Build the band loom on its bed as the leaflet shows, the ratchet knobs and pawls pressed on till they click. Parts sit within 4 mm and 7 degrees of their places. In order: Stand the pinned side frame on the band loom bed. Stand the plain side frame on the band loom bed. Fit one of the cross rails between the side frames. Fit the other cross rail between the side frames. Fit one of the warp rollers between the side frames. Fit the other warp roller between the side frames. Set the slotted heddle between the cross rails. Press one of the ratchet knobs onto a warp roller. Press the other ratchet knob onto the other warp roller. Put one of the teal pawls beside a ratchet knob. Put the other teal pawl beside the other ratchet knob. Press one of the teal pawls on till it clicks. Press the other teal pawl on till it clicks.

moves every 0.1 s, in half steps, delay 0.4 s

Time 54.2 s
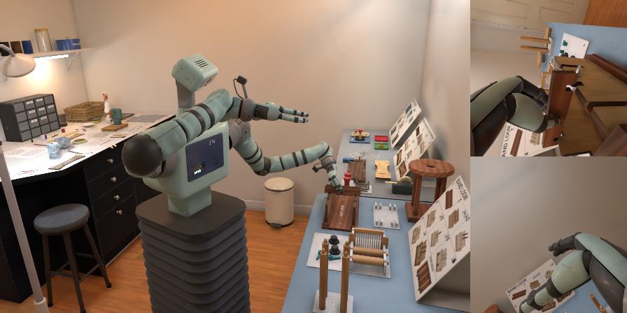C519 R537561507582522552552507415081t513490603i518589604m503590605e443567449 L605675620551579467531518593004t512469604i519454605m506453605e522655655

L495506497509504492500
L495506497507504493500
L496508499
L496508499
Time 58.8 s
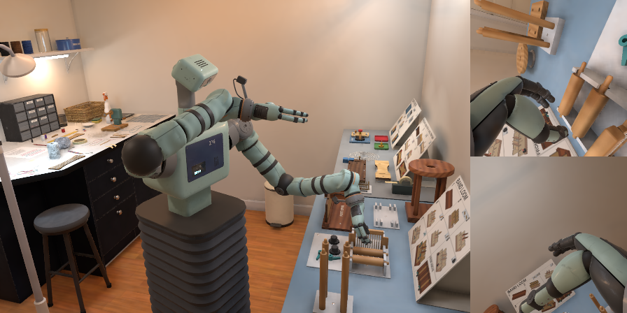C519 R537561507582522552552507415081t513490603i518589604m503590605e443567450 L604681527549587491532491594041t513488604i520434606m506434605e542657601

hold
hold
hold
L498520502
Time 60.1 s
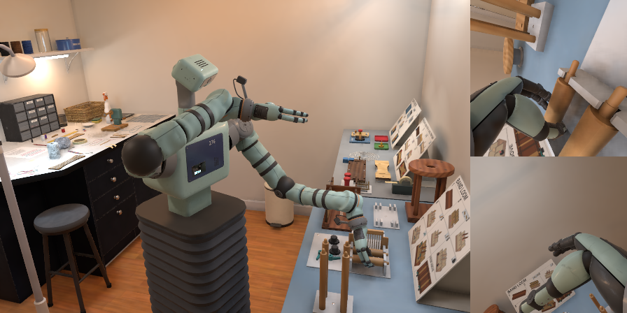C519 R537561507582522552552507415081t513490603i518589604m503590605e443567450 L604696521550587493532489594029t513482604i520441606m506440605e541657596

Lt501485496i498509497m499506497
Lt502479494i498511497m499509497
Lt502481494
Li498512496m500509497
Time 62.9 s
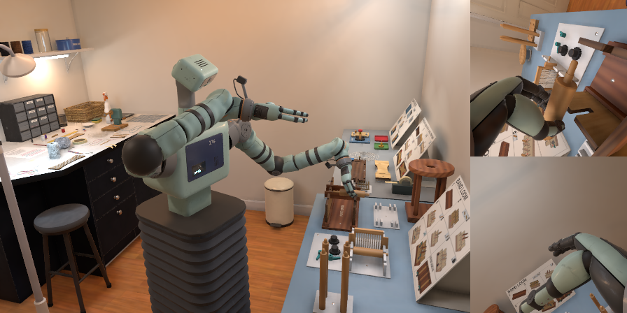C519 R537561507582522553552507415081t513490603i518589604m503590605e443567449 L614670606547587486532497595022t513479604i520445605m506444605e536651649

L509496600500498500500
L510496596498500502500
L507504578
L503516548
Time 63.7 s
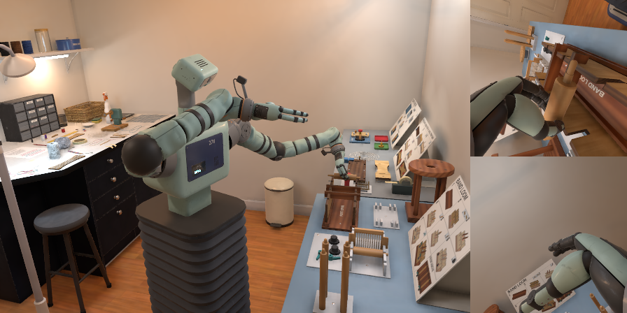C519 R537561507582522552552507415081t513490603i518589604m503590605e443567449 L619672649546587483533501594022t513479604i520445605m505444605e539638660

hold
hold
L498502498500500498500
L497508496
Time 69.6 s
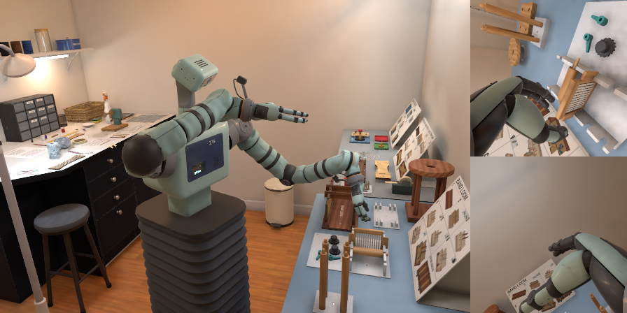C519 R537561507582522552552507415081t513490603i518589604m503590605e443566450 L610669548552585503531478592042t512488604i520434606m505433606e549652611

L497542493
L498522498500502500500
L498506502
hold
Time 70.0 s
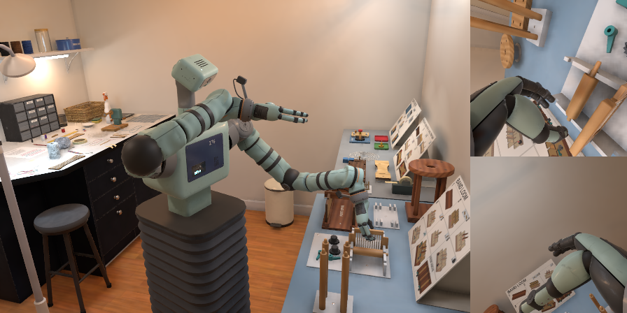C519 R537561507582522552552507415081t513490603i518589604m503590605e443566450 L608681534553584507531473591042t512488604i520434606m505433606e547653603

hold
hold
hold
L498498502
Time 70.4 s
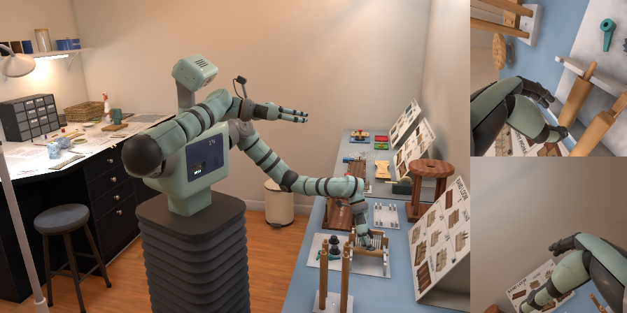C519 R537561507582522552552507415081t513490603i518589604m503590605e443566450 L608686533554584507531473591042t512488604i520434606m505433606e546654603

L499498504
hold
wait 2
L498518500500498498500
L498540500t500497501i500503500m500504500
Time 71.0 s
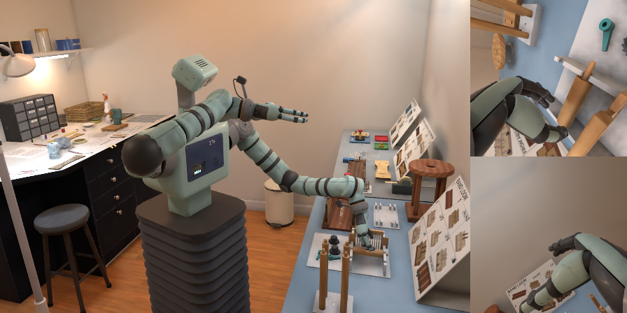C519 R537561507582522552552507415081t513490603i518589604m503590605e443567450 L608686533553584507531473591042t512488604i520434606m505433606e546654603

L498542500t500495501i500505500m500506500
L498534500t500495500i500505500
L498518500t500495500i500506500m500506500
L498504500t500495500i500506500m500506500
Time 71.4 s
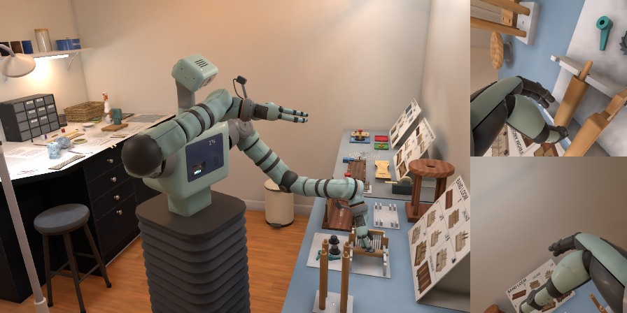C519 R537561507582522552552507415081t513490603i518589604m503590605e443566450 L608689533554584507530473591042t512488604i520434606m505434606e546654603

Lt500495500i500506500m500506500
Lt500495500i500506500m500506500
Lt500499499m500501499
Lt501491498i499504499m500505498
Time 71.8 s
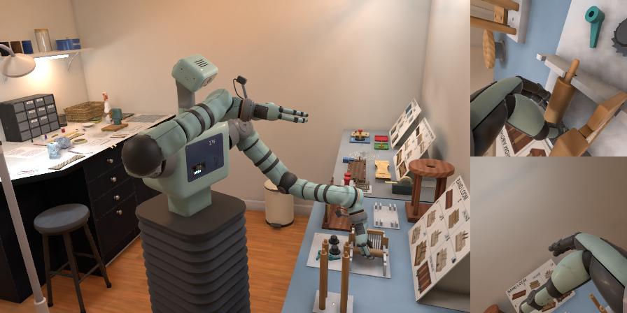C519 R537561507582522552552507415081t513490603i518589604m503590605e443567450 L609696533554584507530473591029t513482605i520440606m505441606e544656603

Lt502483495i499507497m500508496
Lt502477493i498509497m500511496
L498492502i499509497
L498476502i499510497
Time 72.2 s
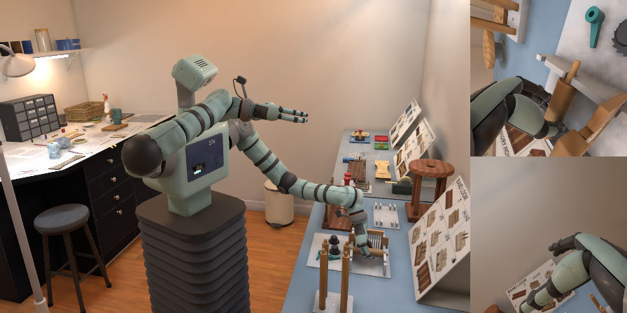C519 R537561507582522552552507415081t513490603i518589604m503590605e443567450 L609696533554584507530473591024t512481605i520444606m505443606e544656603

L498458502m499511496
L497446507e506494499
L496436513e507494503
L497424527
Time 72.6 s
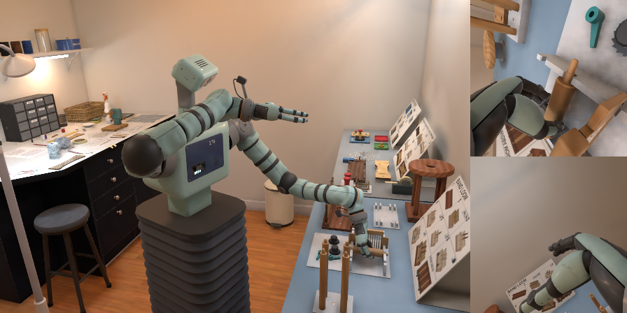C519 R537561507582522552552507415081t513490603i518589604m503590605e443567450 L609695533554584507530473591022t512479604i520445605m506444606e544656603

L496420544498500500500
L496434564496500501500
L494454583496500503500
L494474595496500503500
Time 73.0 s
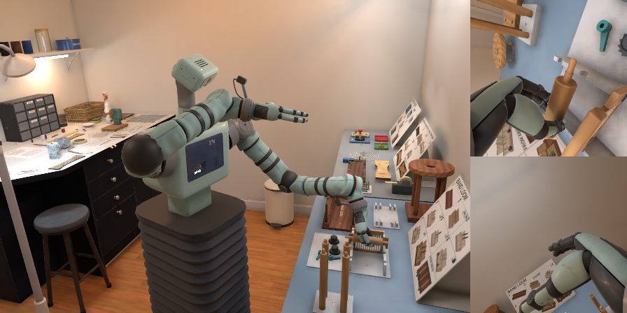C519 R537561507582522553552507415081t513490603i518589604m503590605e443566450 L608680536554584507530473591022t513479604i521445605m505444606e546654605

L493490599496500503500e481510571
L493496599496500503500
L493498599
L493498599498500500500
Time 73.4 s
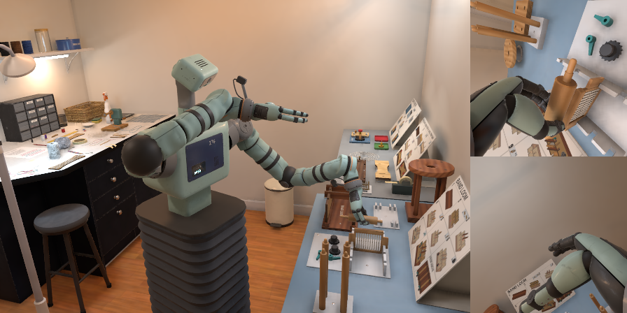C519 R537561507582522553552507415081t513490603i518589604m503590605e443566450 L607670553554584504531476592022t513479604i521445605m505444606e546654619

L493498599496500501500e468498565
L493498599e467496559
L493498599498500502500e468492557
L493498593498500502500
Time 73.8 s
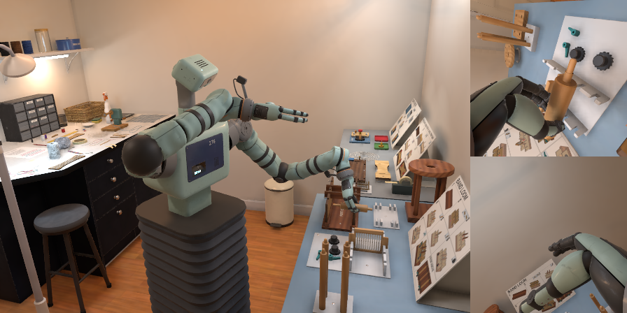C519 R537561507582522553552507415081t513490603i518589604m503590605e443567450 L606670575553585502531479593022t513479604i521445605m505444606e540655636

L494500583
L495510558498498500500
L496520531
L496514511
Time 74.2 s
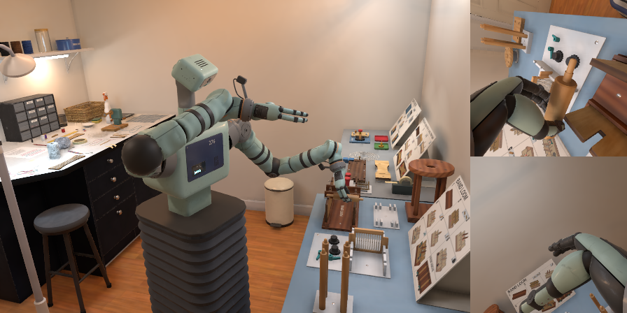C519 R537561507582522553552507415081t513490603i518589604m503590605e443567449 L604670596552586499531482593022t513479604i521445605m505444606e532654649

hold
hold
hold
hold
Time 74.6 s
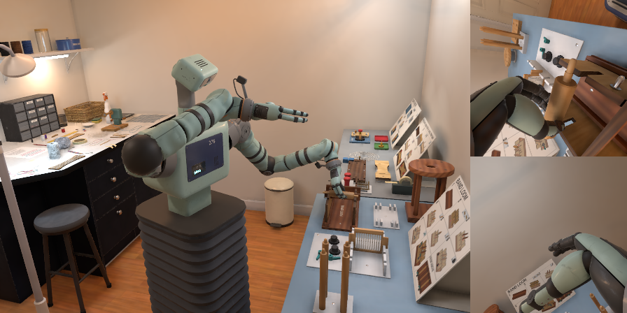C519 R537561507582522552552507415081t513490603i518589604m503590605e443567449 L604674605552586499531483594022t513479604i521445605m505444606e528654652

hold
hold
L498496498t503479494i498510497
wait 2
L496500499499504496500
L495504497497506493500
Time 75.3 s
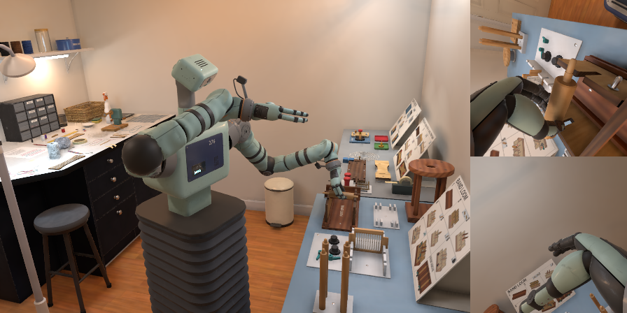C519 R537561507582522552552507415081t513490603i518589604m503590605e444567449 L604674605552586499531482594022t513479604i521445605m505444606e528654652

L496508499497504494500
L496510499
L498516498e493512485
L498522500
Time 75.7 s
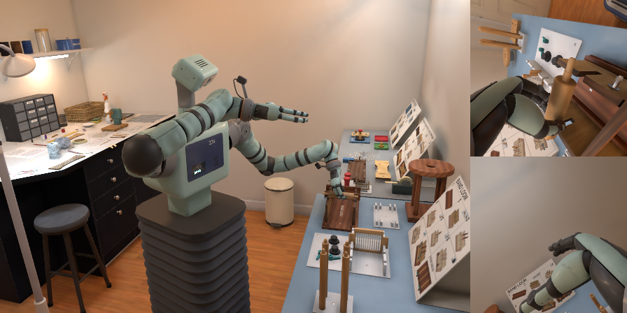C519 R537561507582522552552507415081t513490603i518589604m503590605e444567449 L604674605553585498532483593022t514479605i520445605m505444605e527655652

L498524498
L496526499
L496526501
L498528500
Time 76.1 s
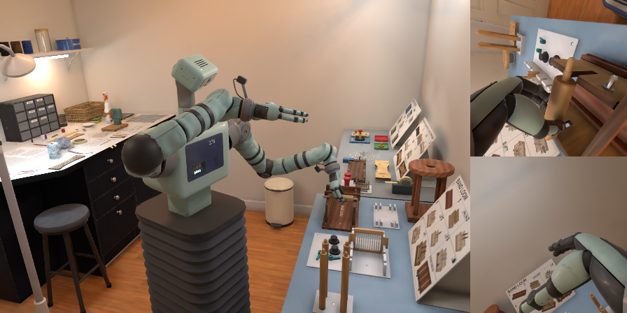C519 R537561507582522552552507415081t513490603i518589604m503590605e443567449 L604678604554584496533483593022t514479605i520445605m505444605e525658649

L498526498
L496520499
L496512501t501479493
hold
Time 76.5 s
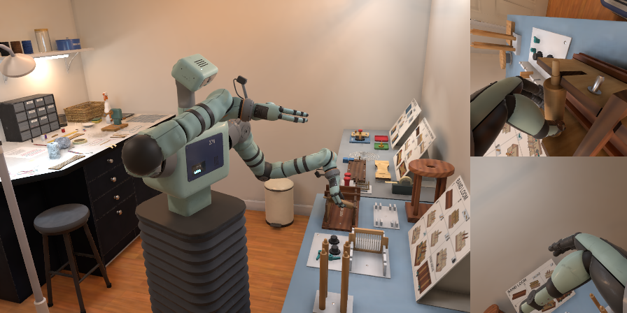C519 R537561507582522552552507415081t513490603i518589604m503590605e443567449 L604685604554584496533483593022t514479605i520446605m505444605e523660647

hold
L498496500t500484495i499507498m500507497
L498494500t500494499i500502499m500503499
Lt500501500i500499500m500499500
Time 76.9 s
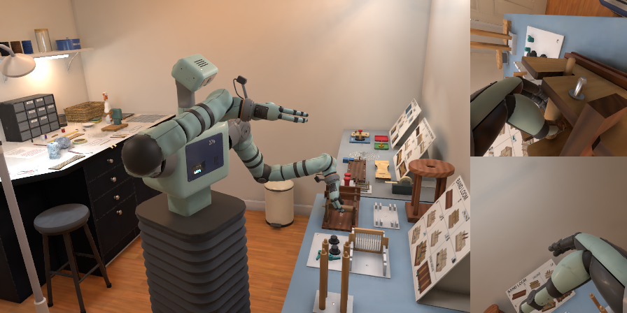C519 R537561507582522552552507415081t513490603i518589604m503590605e443567449 L603689604554584496533483593022t514479605i520446605m505445605e522661646

Lt500501500i500499500m500499500
Lt500502500i500498500m500498500
Lt500502500i500498500m500498500
Lt500505500i500494500m500494500
Lt500506500i500492500m500493500
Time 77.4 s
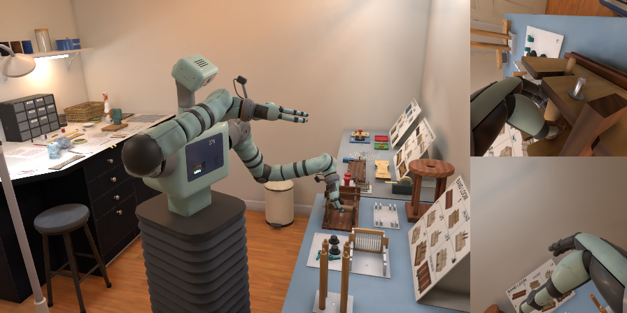C519 R537561507582522552552507415081t513490603i518589604m503590605e443567449 L604689604554584496533483593024t514480605i520445605m505444605e522661646

L498486498t499504500
L498466498e509494504
L498448500t499500500e514488511
L498436500e520480519
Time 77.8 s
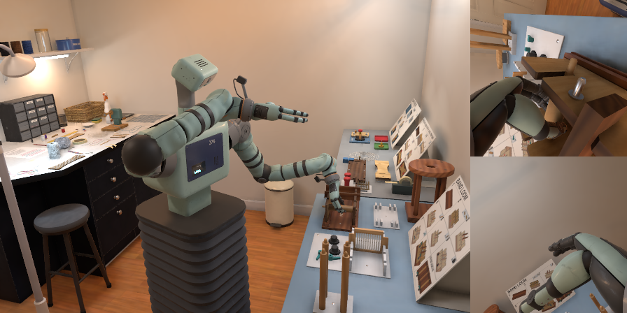C519 R537561507582522552552507415081t513490603i518589604m503590605e443567449 L604689604554584496533483593030t514483605i520442605m505441605e522661646

L499438486t500495500i500505500m500505500
L502454457496500499500t500494499i500502500m500502500
L505474432494500499500t500498500
L508488413492500502500t500498500i500501500m500501500
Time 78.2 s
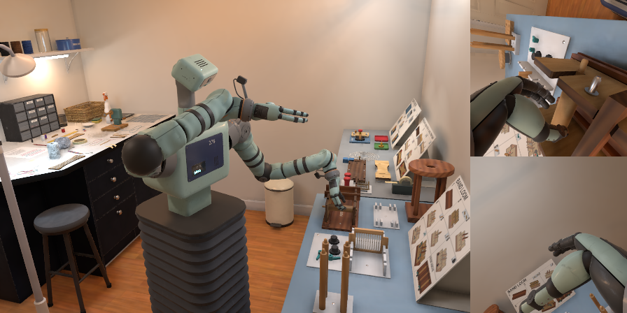C519 R537561507582522552552507415081t513490603i518589604m503590605e444567449 L604683604554584496533483593039t513487605i520435605m505435605e524659648

L508494403490500502500t500491499i499505500m500505499e529516437
L507498401490500500500t500499500i500501500m500501500e523516430
L507498401490500500500t500492498i500504499m500504499e521512431
L508496403490500500500t500503500i500499500m500499500e521508431
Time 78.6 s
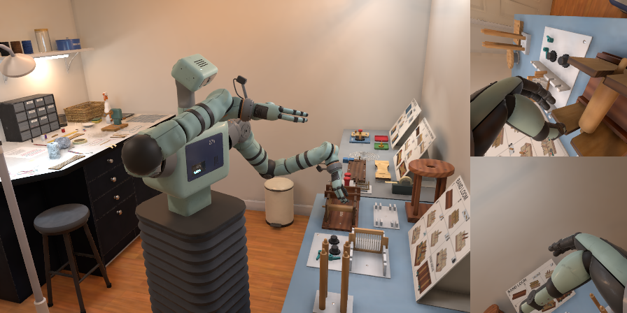C519 R537561507582522552552507415081t513490603i518589604m503590605e444567449 L605673593554584494533485593033t513483604i520437605m505438605e531657644

L506498405492500500500e519506431
L507498409492500500500e516502434
L505498420492500500500e513498440
L502498438494500501500e509498453
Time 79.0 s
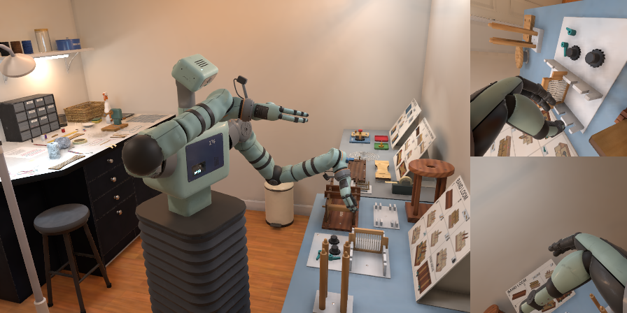C519 R537561507582522552552507415081t513490603i518589604m503590605e444566450 L607673574554584489533492594026t513479604i520440605m505440605e535659632

L502498457496500501500
L501496473496500499500
L500496488
L497496496
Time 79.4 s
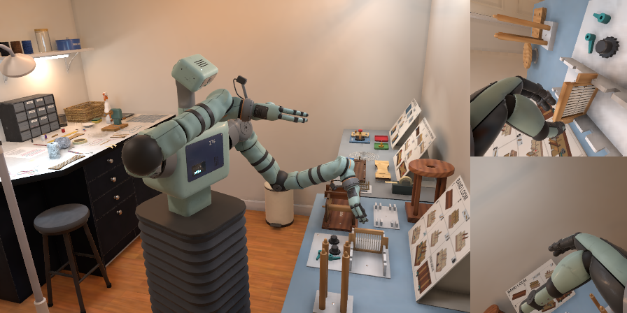C519 R537561507582522552552507415081t513490603i518589604m503590605e443566450 L609673554553583484533497595029t513481604i520440605m505440605e539660618

L498496500
hold
hold
hold
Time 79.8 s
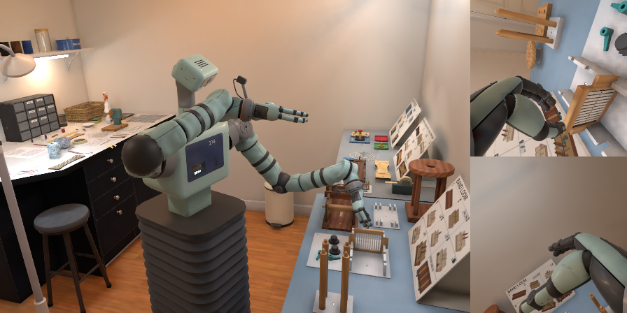C519 R537561507582522552552507415081t513490603i518589604m503590605e443567450 L610674546553583482533500595029t513481604i520440605m505440605e540660613

hold
L498498502
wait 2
L498516502
L498534502500498500500t500498500i500502500m500502500
L496536501t500496500i500505500m500504500
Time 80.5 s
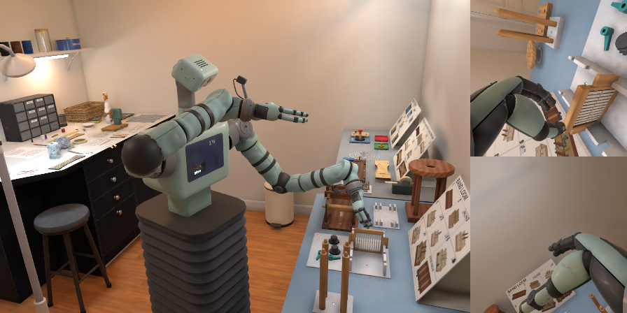C519 R537561507582522552552507415081t513490603i518589604m503590605e443567450 L610674547553583482533500595029t513481604i520440605m505440605e540660613

L496530501
L498516500t500497500i500505500m500504500
L498502500t500497500i500505500m500504500
Lt500497500i500505500m500504500
